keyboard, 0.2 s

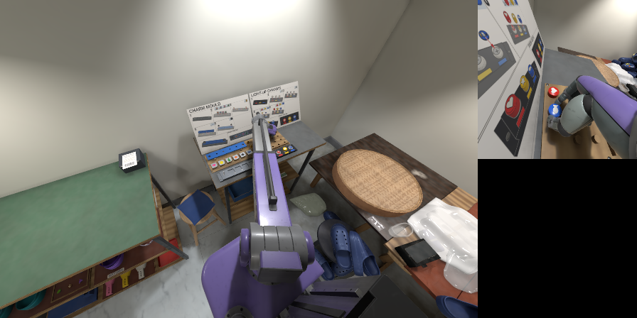R 225 792 904, -2 94 35, 100 0 6, 7, tips 15 30 122, 15 69 123, 7 34 81, -8 30 73, -17 31 64. Base. Head -31 50. Camera 814, 0 77 64, 100 0 0

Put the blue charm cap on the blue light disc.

> x7 middle 0 0 -3 ring 0 0 -3 little 0 0 -1
